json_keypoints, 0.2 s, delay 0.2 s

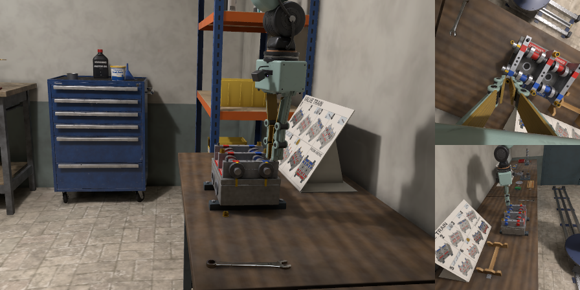R 132 -834 168, 0 0 -100, 95 31 0, 12. Base. Camera -879 -543 427, 96 -13 -23, -12 -99 3
{"arm": {"points": [132.2, -833.3, 288.5, 117.2, -838.6, 168.5, 147.5, -828.6, 168.5]}, "base": [0.0, 0.0, 0.000]}

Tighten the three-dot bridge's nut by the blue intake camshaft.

{"arm": {"points": [132.4, -833.1, 288.7, 110.2, -840.8, 168.8, 154.7, -826.1, 168.7]}, "base": [0.0, -0.1, 0.000]}
